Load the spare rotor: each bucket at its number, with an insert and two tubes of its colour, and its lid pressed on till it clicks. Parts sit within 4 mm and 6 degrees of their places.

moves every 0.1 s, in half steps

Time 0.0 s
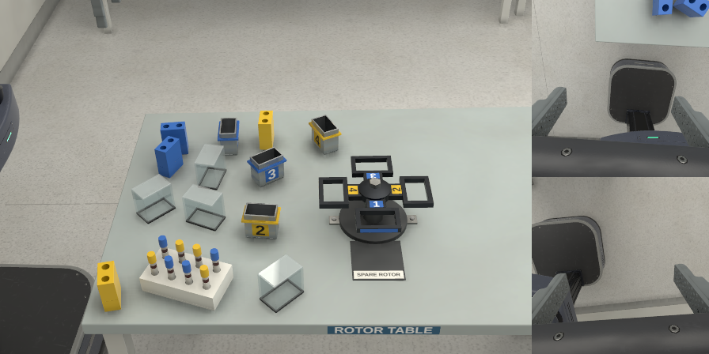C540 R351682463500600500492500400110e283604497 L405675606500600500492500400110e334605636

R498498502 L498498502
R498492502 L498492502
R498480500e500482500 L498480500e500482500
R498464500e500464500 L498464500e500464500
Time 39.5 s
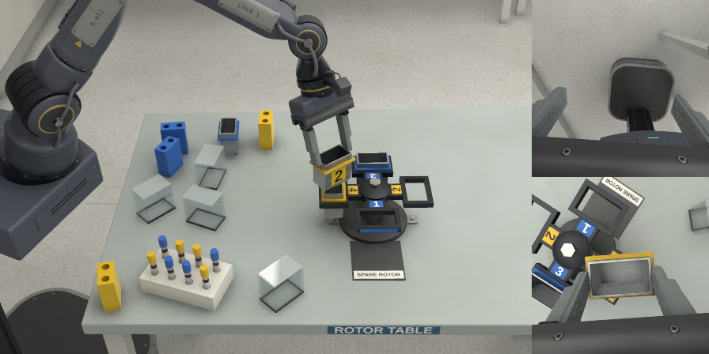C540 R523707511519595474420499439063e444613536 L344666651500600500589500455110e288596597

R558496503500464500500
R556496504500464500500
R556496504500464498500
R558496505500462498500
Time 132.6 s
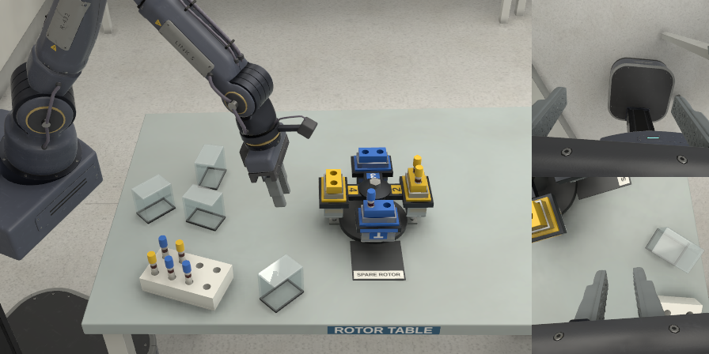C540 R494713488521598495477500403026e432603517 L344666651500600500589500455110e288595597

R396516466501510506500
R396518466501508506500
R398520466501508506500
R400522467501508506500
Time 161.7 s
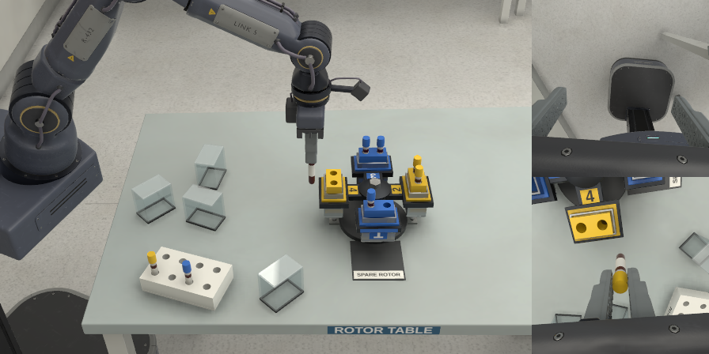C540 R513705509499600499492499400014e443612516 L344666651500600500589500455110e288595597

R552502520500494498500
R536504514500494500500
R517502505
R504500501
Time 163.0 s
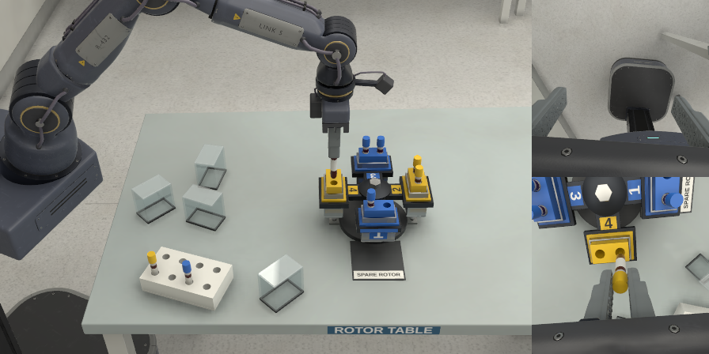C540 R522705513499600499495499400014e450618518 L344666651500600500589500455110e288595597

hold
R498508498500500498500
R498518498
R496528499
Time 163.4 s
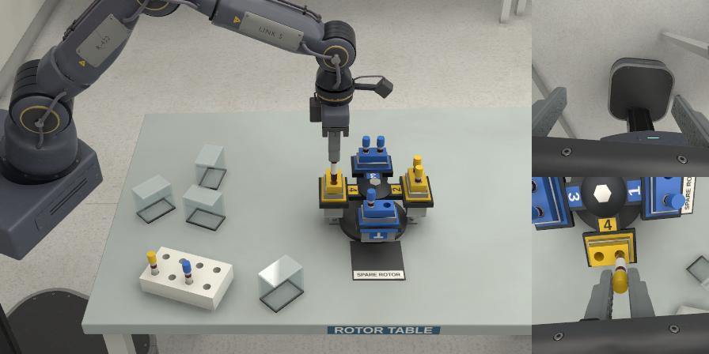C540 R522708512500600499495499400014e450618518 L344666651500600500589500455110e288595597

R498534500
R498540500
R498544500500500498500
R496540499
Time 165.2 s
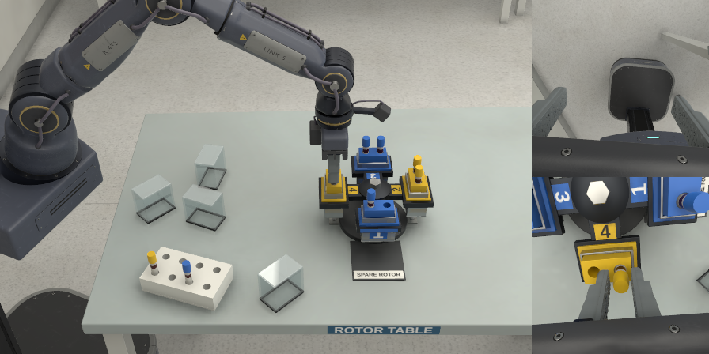C540 R522720512500600500496500400021e454622518 L344666651500600500589500455110e288595597

hold
hold
R498480500
R496462499500500500504
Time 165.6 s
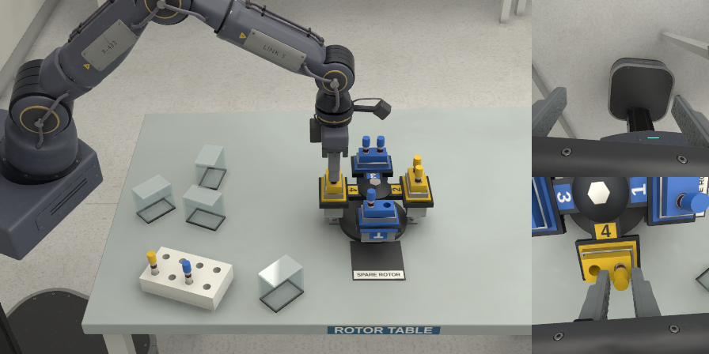C540 R522718513500600500496500400021e453622518 L344666651500600500589500455110e288595597

R492454497
R487460492500502500500
R467470479500504498500
R445482465500508498500
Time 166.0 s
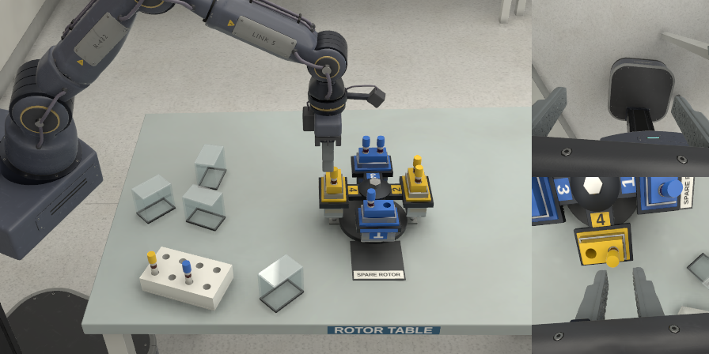C540 R517711510501600500493500400025e449617517 L344666651500600500589500455110e288595597

R422494452501510496500
R407500443499512496500
R402504441499512496500
R402506441499512496500
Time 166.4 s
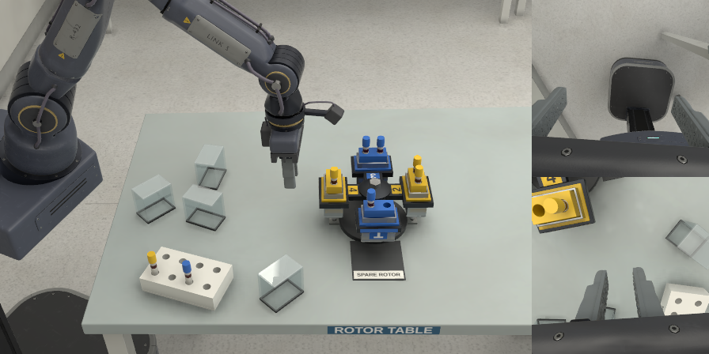C540 R499711498504600499485499401025e437607513 L344666651500600500589500455110e288595597

R402510441501514496500
R405514443501512496500
R406520441499512496500
R406524441499512496500
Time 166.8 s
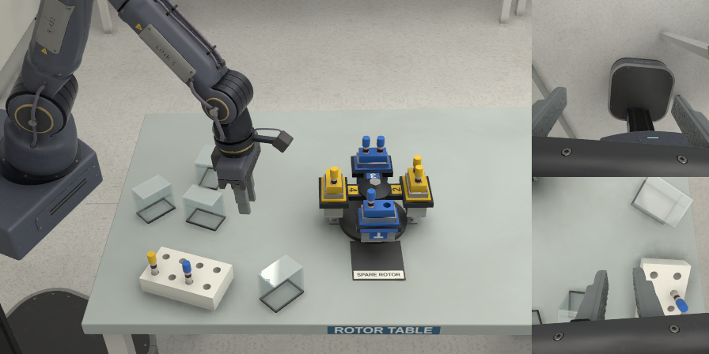C540 R479715486508600498476500403025e426600510 L344666651500600500589500455110e288595597

R406528441498512498500
R410530442498512498500
R413532444499512496500
R419532449499512496500
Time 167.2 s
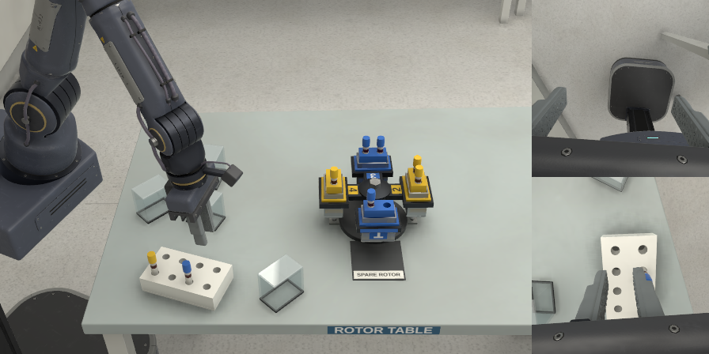C540 R460722473511599496467500406025e423599508 L344666651500600500589500455110e288595597

R435526460498508498500
R458518473498504500500
R480510487500502500500
R492502497
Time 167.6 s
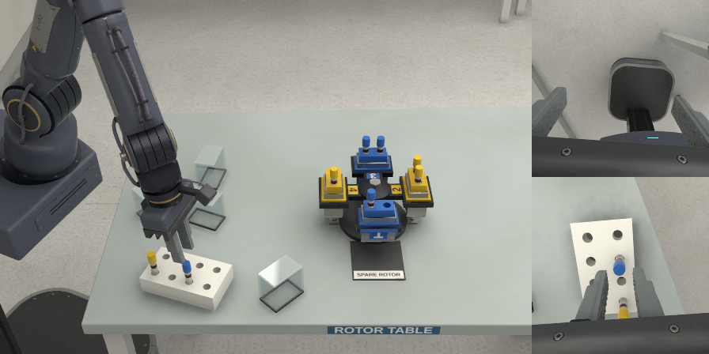C540 R452725469511599495464500407025e424600506 L344666651500600500589500455110e288595597

hold
R498498500
hold
R498502500
R500514500
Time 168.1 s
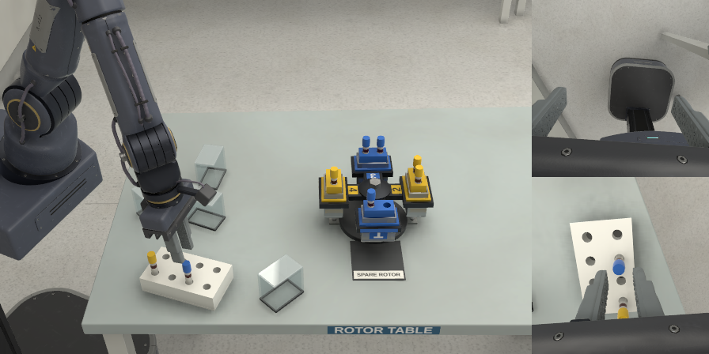C540 R452726469511599495464500407025e424600506 L344666651500600500589500455110e288595597

R500526500
R500534500
R500536502
R498532502
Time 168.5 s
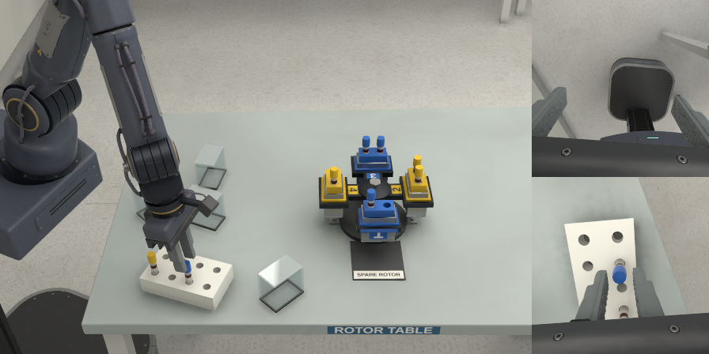C540 R452732469511599495464500407025e430604503 L344666651500600500589500455110e288595597

R498526500
R498516500
R498506498
hold
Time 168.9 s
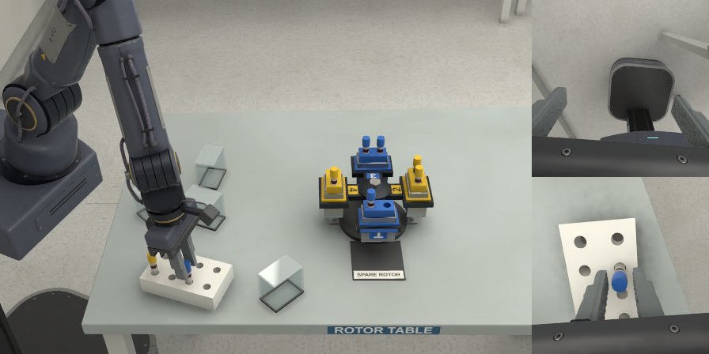C540 R452736469511599495464500407025e432607500 L344666650500600500589500455110e288595597

R500498500500500498481
hold
R498498500
hold
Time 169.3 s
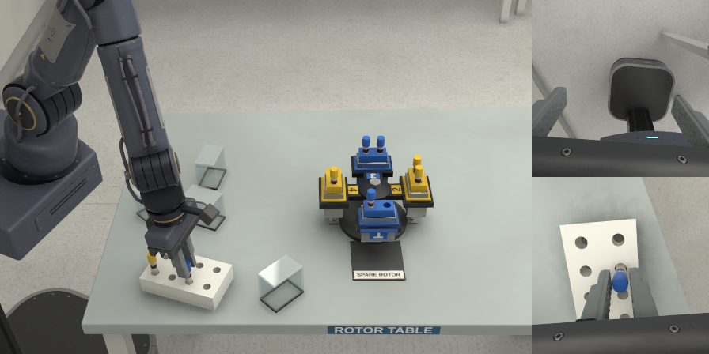C540 R452736469512599495464500407015e432607500 L344666651500600500589500455110e288595597

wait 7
R500500500
hold
hold
hold
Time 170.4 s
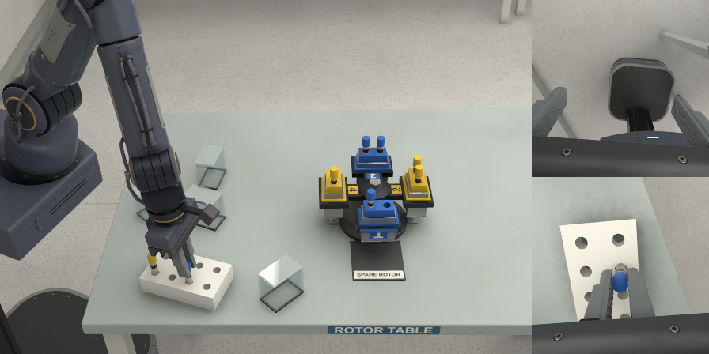C540 R453736469512599495464500407014e432607500 L344666651500600500589500455110e288595597

R498482500
R498464500
R498448500
R502444500
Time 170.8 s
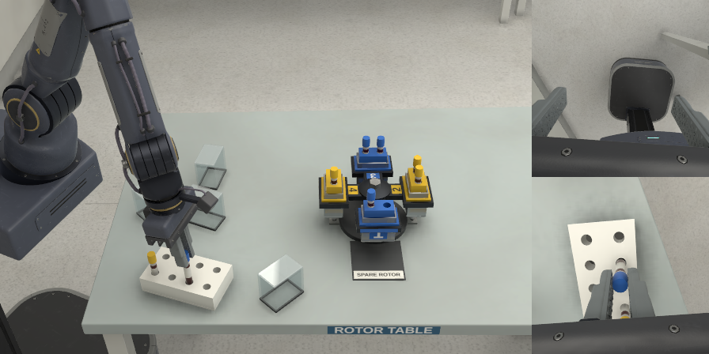C540 R453728469512599495464500407014e428603504 L344666651500600500589500455110e288595597

R521454505500498502500
R545466511500496502500
R570470519500494500500
R587464523500490500500
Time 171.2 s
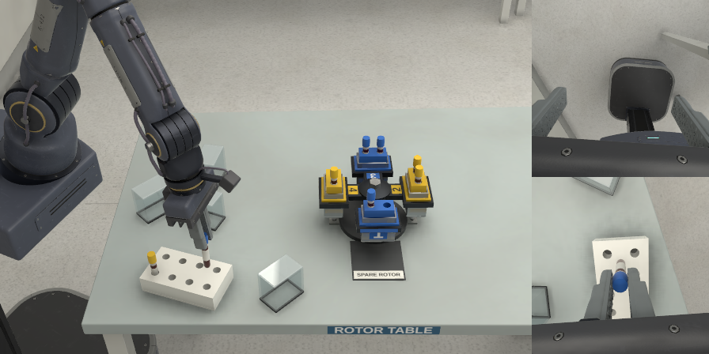C540 R464721472511599496467499406014e424600508 L344666651500600500589500455110e288595597

R595460527500490500500
R601460527500490498500
R599462527500490498500
R599460527500490498500
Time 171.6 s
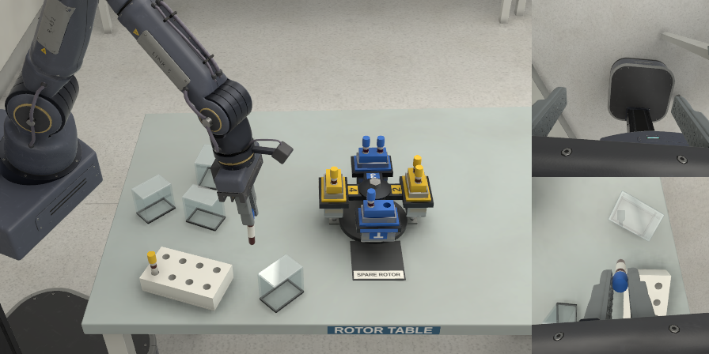C540 R485712478511599496474499403014e427601509 L344666651500600500589500455110e288595597

R601460527500490500500
R599460527500488500500
R597462527500488498500
R599460527500490498500e544532501
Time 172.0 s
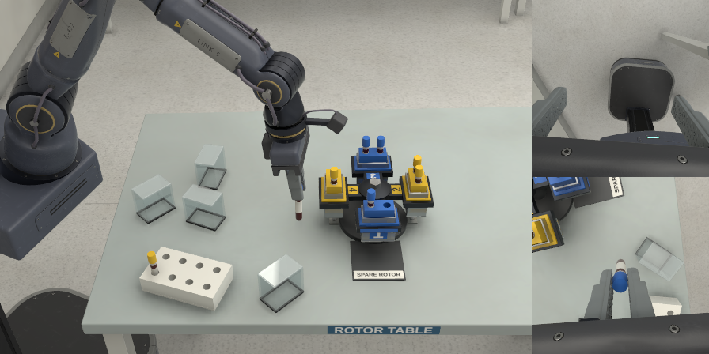C540 R507704484512599497482499402014e436606511 L344666651500600500589500455110e288595597

R599460527500490498500
R599460525500490498500
R599462527500490498500
R597466527500490500500
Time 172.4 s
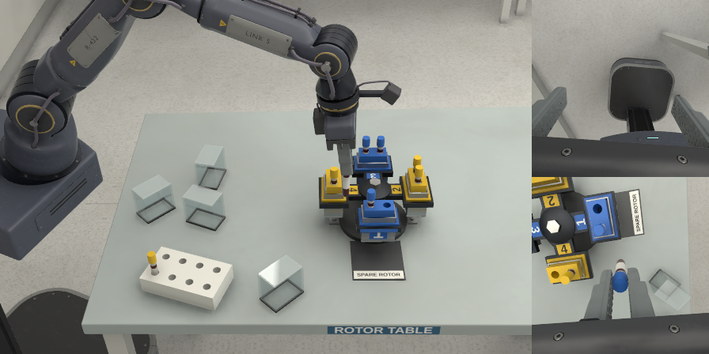C540 R529696490511599498490499401014e447616512 L344666651500600500589500455110e288595597

R589482524500490498500
R582498521500492498500
R559520513500494498500
R535538509500496498500
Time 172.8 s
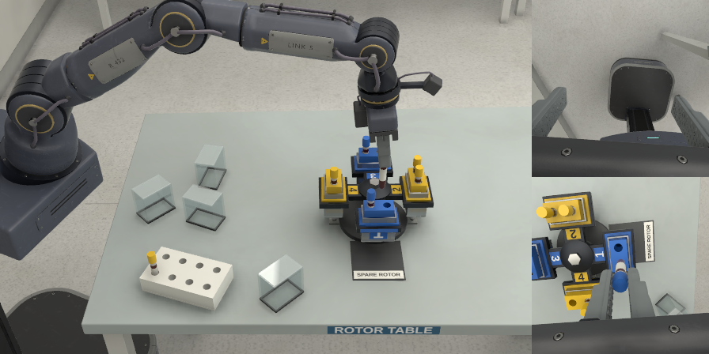C540 R544699494511599499495500400014e460633512 L344666651500600500589500455110e288595597

R518544503
R508536501
R504522501
hold
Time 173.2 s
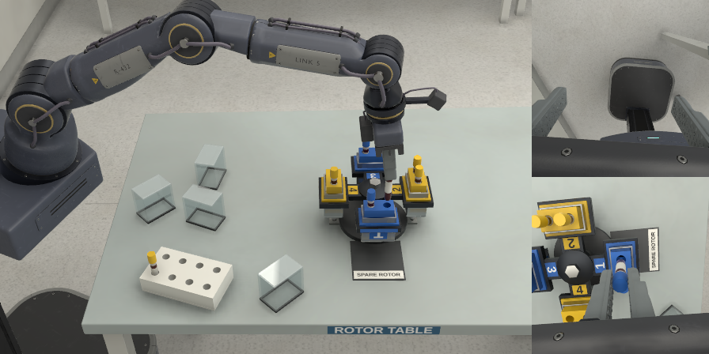C540 R546705495512599499495500400014e463638512 L344666651500600500589500455110e288595597

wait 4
R496496497
hold
hold
R496498499
hold
R496498499
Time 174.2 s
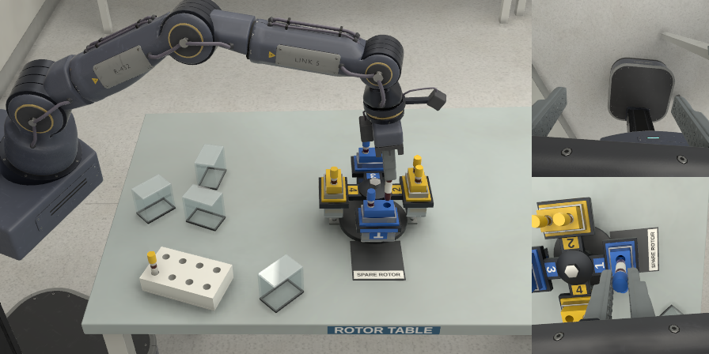C540 R546705495512599499495500400014e463638512 L344666651500600500589500455110e288595597

R496506499500498500500
R496516499500498498500
R496528499
R498534500
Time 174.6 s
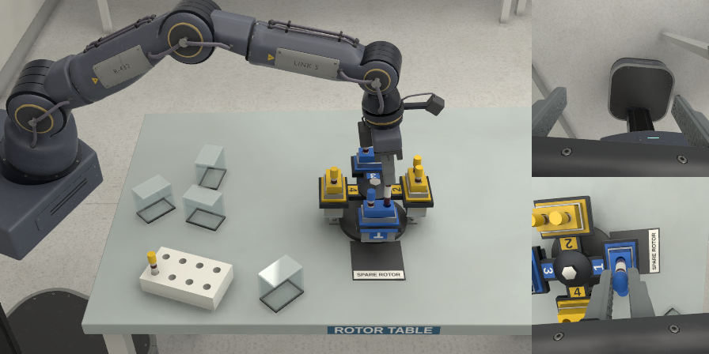C540 R546709495513599499496500400014e463638512 L344666651500600500589500455110e288595597

R498542500
R498544500
R496538499
R496524499
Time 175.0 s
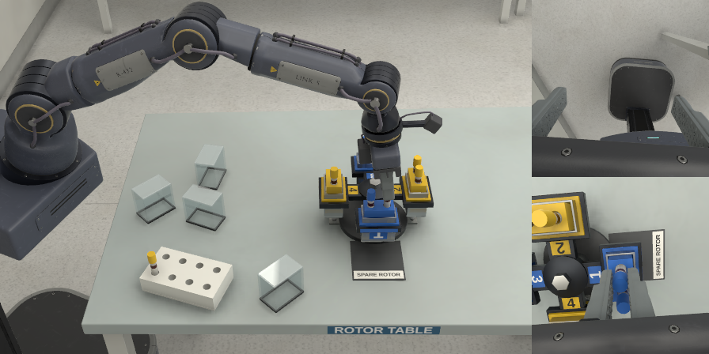C540 R546718495513599499496500400014e464641512 L344666651500600500589500455110e288595597

hold
R498502500
hold
hold
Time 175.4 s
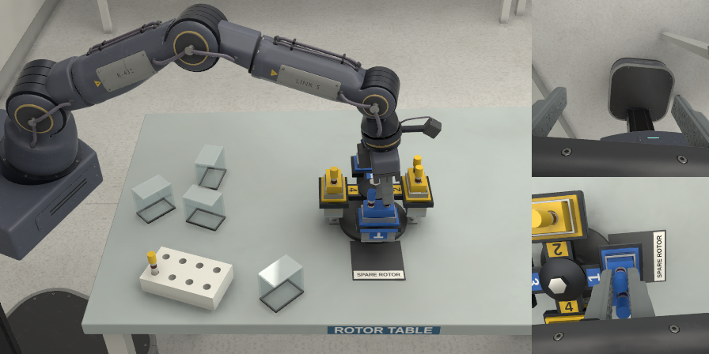C540 R546720495513599499496500400014e464641512 L344666651500600500589500455110e288595597

hold
R496496499500500500510
R496496499500500500507
hold
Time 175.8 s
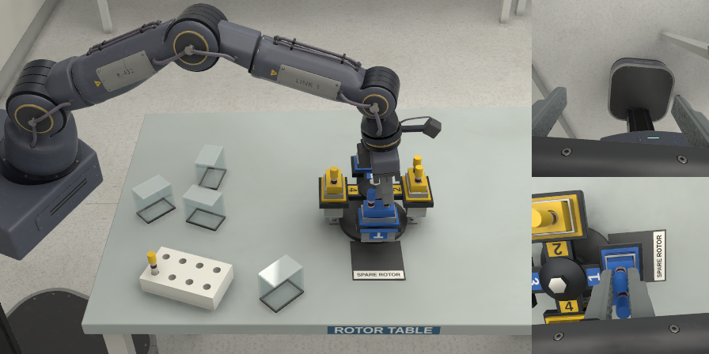C540 R546720495513599499496500400014e464641512 L344666651500600500589500455110e288595597

hold
hold
hold
hold
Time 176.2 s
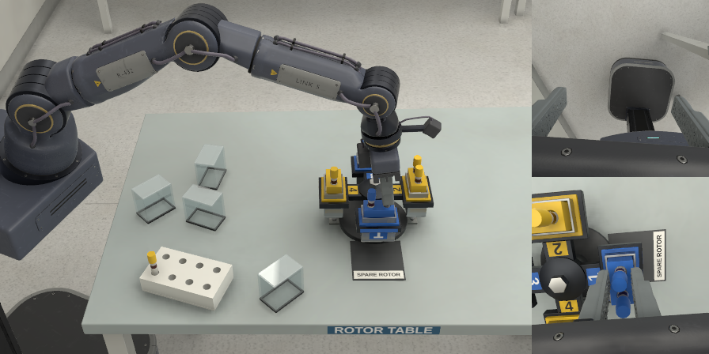C540 R546720495513599499496500400021e464641512 L344666651500600500589500455110e288595597

hold
hold
hold
hold
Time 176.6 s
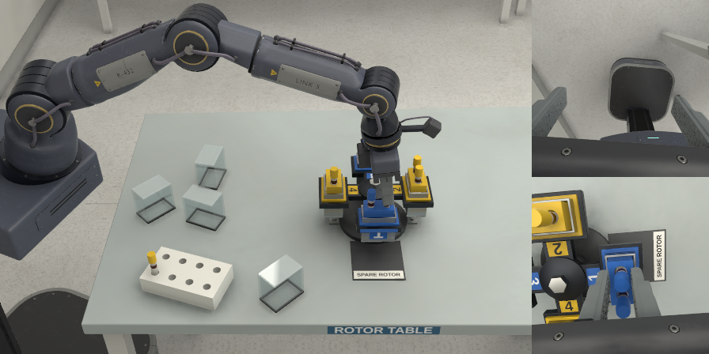C540 R546720495513599499496500400021e464641512 L344666651500600500589500455110e288595597

R498496500
R498482500
R496466499
R494456499
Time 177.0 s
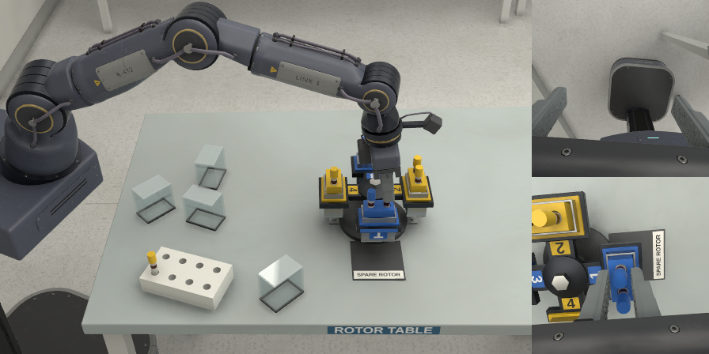C540 R546716495513599499496500400021e464640512 L344666651500600500589500455110e288595597

R486456496500498500504
R467468493500496502500
R441482489500494502500
R417490485500490502500
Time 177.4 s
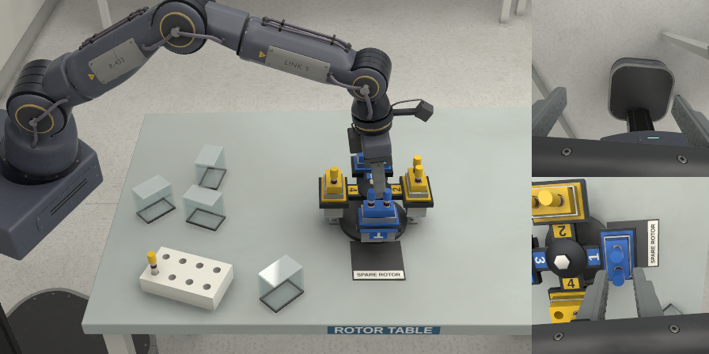C540 R539710494512599499499499400025e459630512 L344666651500600500589500455110e288595597

R401496483500488502500
R394500482499488504500
R392502482501488504500
R392502482501488504500
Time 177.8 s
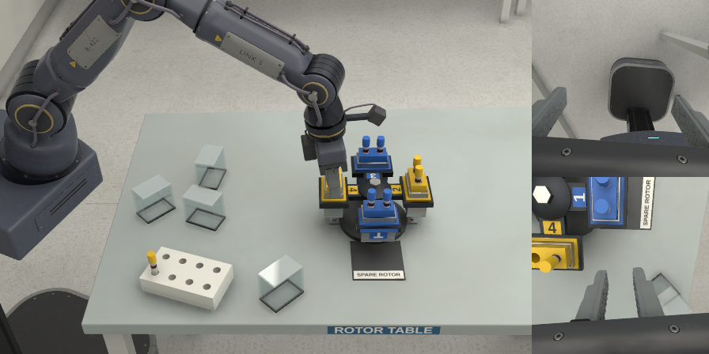C540 R518710490510599500508499400025e446615510 L344666651500600500589500455110e288595597

R392504482499488506500
R392506482499488506500
R392508482499488504500
R392510480499488504500
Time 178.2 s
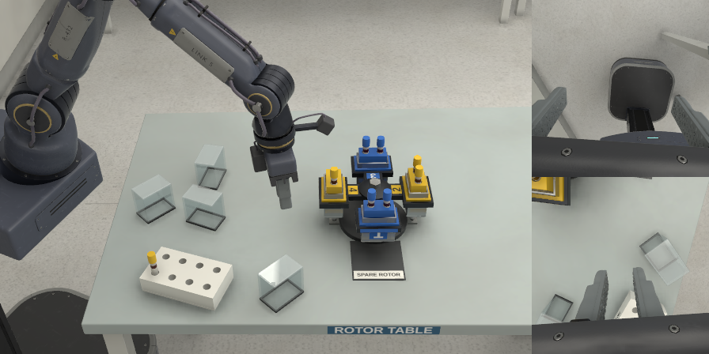C540 R495712486507600501517499401025e433605509 L344666651500600500589500455110e288595597

R394512480499488504500
R394516480499488504500
R396518482499488504500
R397520482499488506500
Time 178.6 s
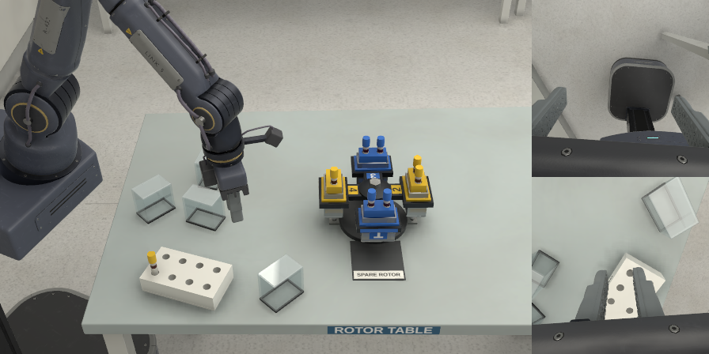C540 R473715482505600500526499403025e424600509 L344666651500600500589500455110e288595597

R394524482499488506500
R398524480499488504500
R400526481499490504500
R401528483499490504500
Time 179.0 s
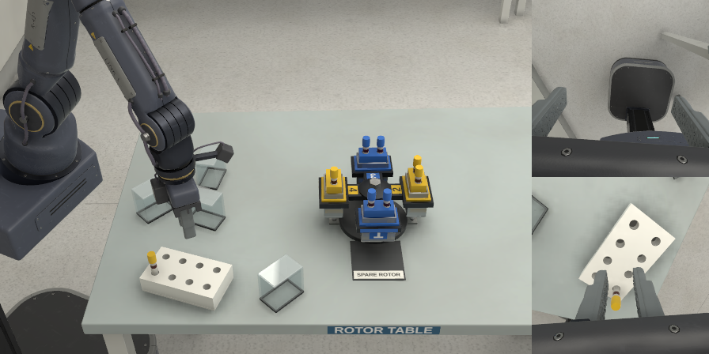C540 R451721478502600500534500406025e419597509 L344666651500600500589500455110e288595597

R409526484499490504500
R431518488500492502500
R453512491500494502500
R475506494
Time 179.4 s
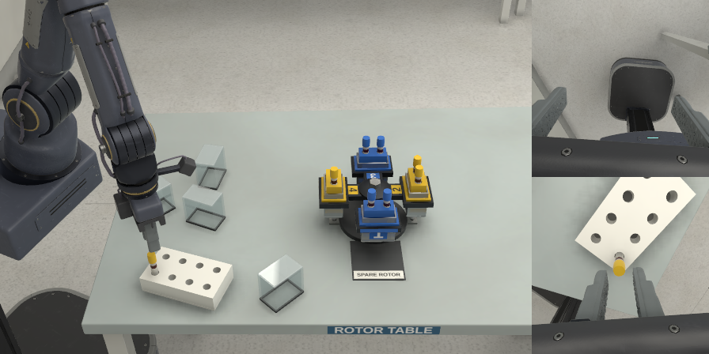C540 R436725476500600500540500408025e418598508 L344666651500600500589500455110e288595597

hold
hold
hold
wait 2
R500502498
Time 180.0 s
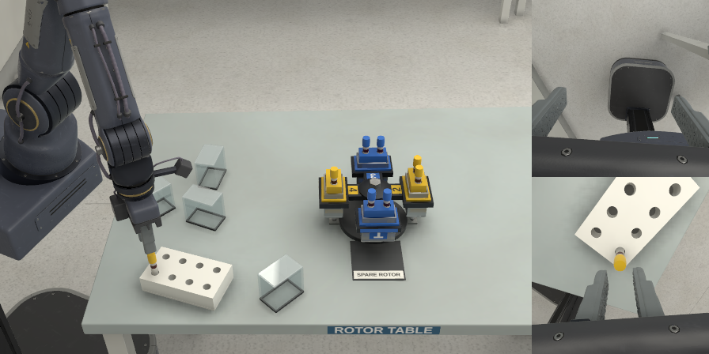C540 R435726475500600500540500408025e419598508 L344666651500600500589500455110e288595597

hold
R500500500
hold
hold
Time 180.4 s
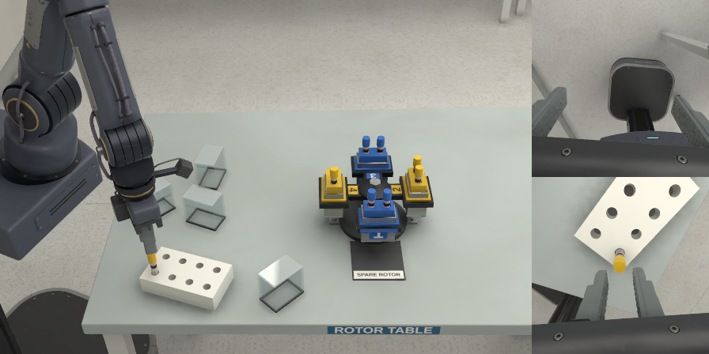C540 R435726475500600500540500408025e419598508 L344666651500600500589500455110e288595597

R500512500
R500528500
R498536500
R498536500
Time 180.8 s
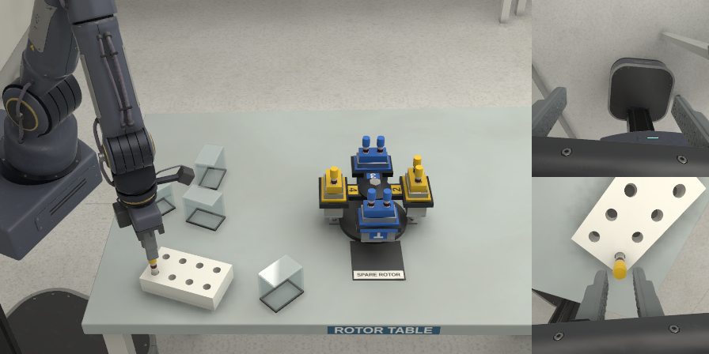C540 R435731476500600500540500408025e424601505 L344666651500600500589500455110e288595597

R500532500500498498500
R500528500
R498516500
hold
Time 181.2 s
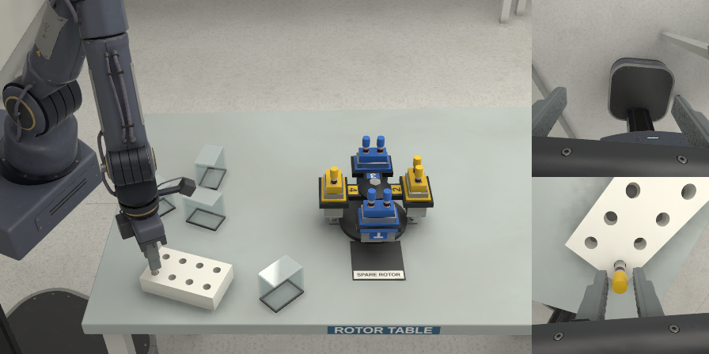C540 R436737476500600500541500409025e429604501 L344666650500600500589500455110e288595597

hold
R498498500500500500481
hold
hold
hold
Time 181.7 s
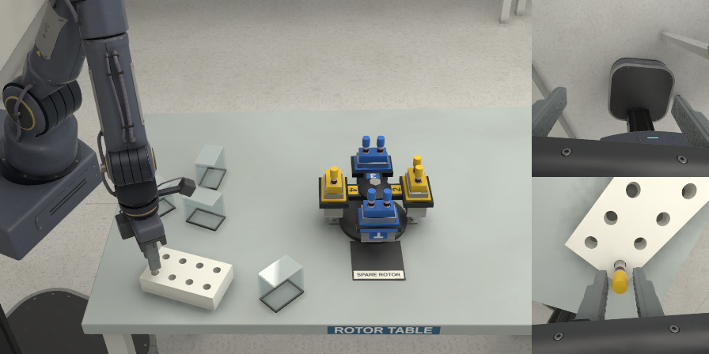C540 R435737476500600500541500409020e429604501 L344666651500600500589500455110e288595597

hold
hold
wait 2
R498482500
R498466500
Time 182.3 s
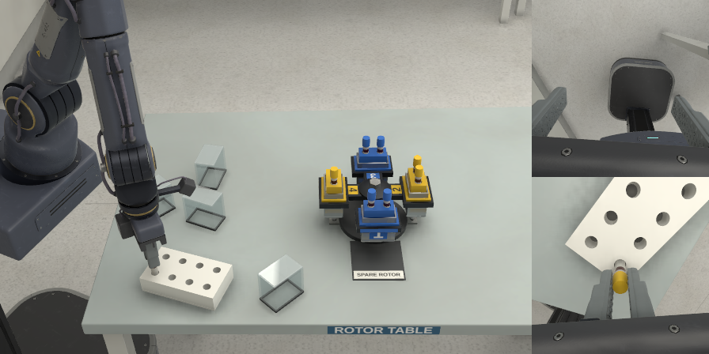C540 R435735476500600500541500409014e428603502 L344666650500600500589500455110e288595597

R500452500
R502446502
R515454508500494500500
R534468515500488500500
